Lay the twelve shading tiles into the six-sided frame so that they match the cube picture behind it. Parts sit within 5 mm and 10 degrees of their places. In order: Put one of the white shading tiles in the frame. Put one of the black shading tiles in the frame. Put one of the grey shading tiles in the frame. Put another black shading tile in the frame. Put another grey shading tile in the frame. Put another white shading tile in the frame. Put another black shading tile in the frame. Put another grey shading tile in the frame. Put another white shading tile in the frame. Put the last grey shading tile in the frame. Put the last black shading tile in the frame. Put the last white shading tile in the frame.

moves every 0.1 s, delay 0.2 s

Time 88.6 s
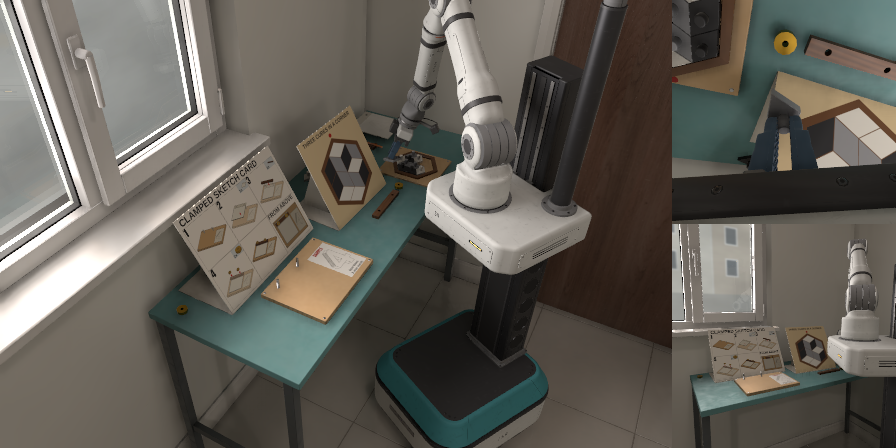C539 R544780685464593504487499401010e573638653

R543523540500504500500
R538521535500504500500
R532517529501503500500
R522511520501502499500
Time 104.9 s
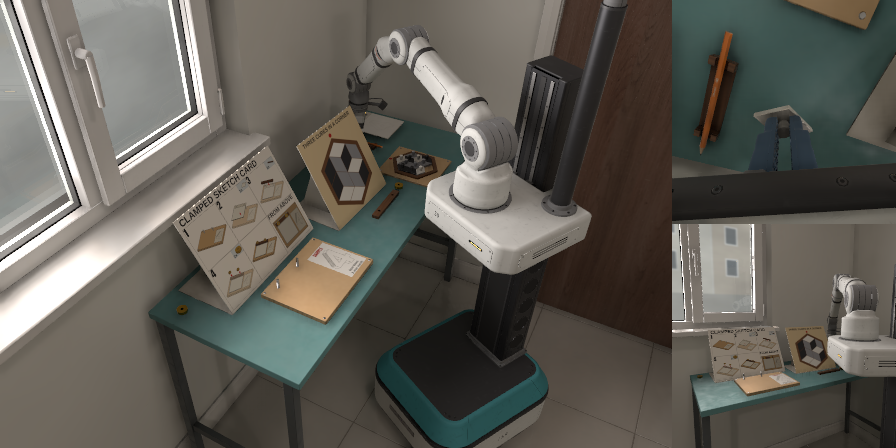C539 R522793728499600500488500401010e552672666

R561499474500501499500
R561500474
R561500475
R561501475
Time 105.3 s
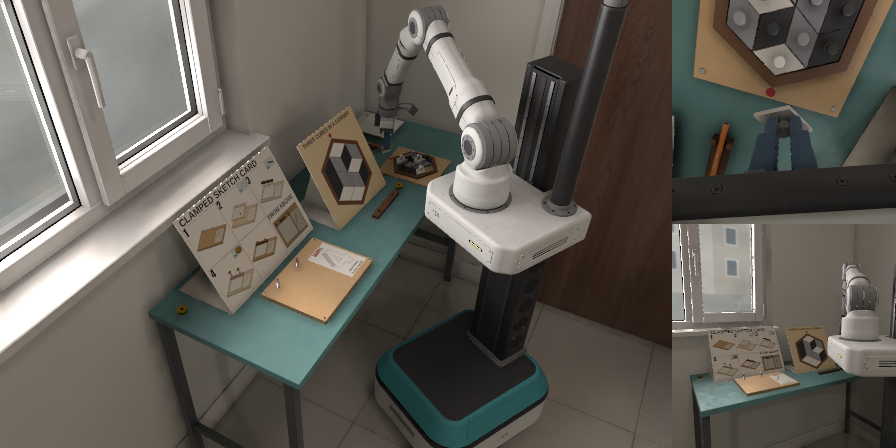C539 R544793719500600500487500401010e561662665

R558501476499501500500
R550503479
R540506484
R526508490
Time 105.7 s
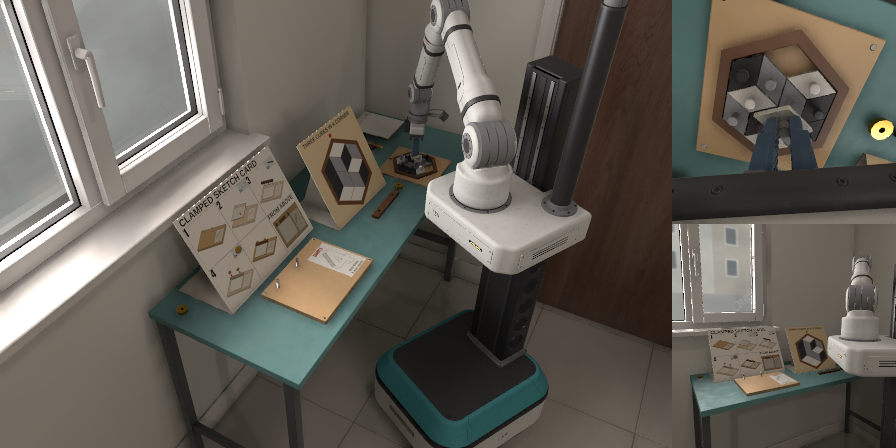C539 R568793709499600500487500401010e575654665

R514508494
R506505497
hold
R500500500
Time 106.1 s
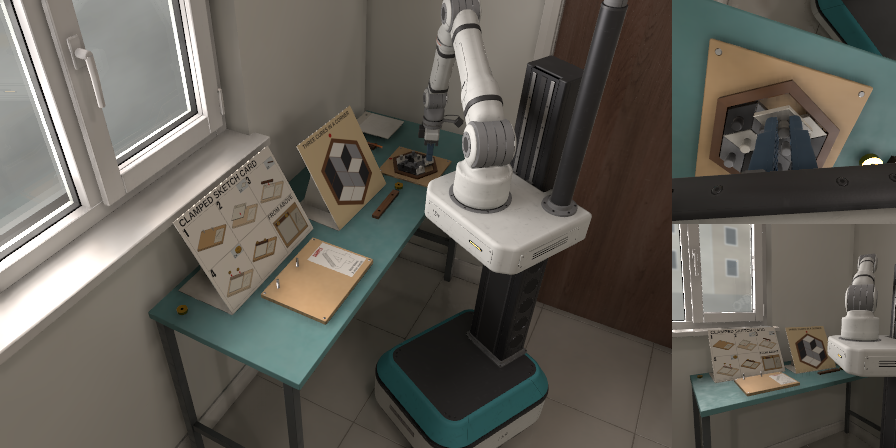C539 R578797705500600499487499401010e583654666

hold
R499501500
R500505500
R500511500
R500514500
